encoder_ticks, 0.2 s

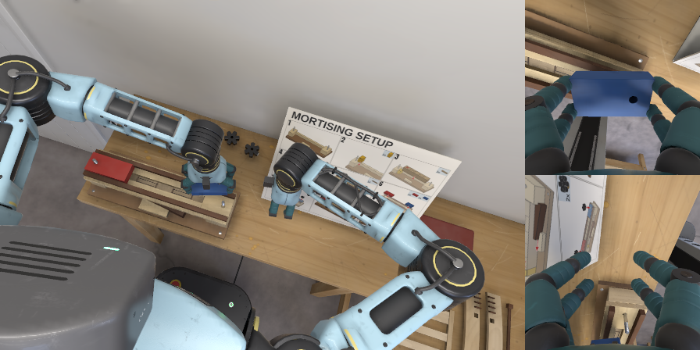R joints 86 50 -101 118 81 -78 -121, 404 -161 931, 0 0 -100, -99 -17 0, 45, tips 19 -31 131, 19 31 131, -19 31 131, -19 -31 131. L joints 92 22 -103 109 -93 78 17, 380 18 951, 0 0 -100, 33 -94 0, 81, tips 19 48 131, 19 -49 132, -19 -49 132, -19 48 131. Torso joints 748. Base. Camera 124 -131 1757, 37 4 -93, 30 -95 8
3029,2618,895,3387,2967,1157,671,45,19,-31,131,19,31,131,-19,31,131,-19,-31,131,3096,2299,874,3292,995,2932,2239,81,19,48,131,19,-49,132,-19,-49,132,-19,48,131,748,0,0,2048

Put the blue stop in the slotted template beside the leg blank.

3029,2618,895,3387,2967,1158,671,46,19,-31,131,19,31,131,-19,31,131,-19,-31,132,3093,2271,876,3314,991,2932,2101,66,19,24,129,19,-11,127,-19,-12,128,-19,12,127,748,0,0,2048
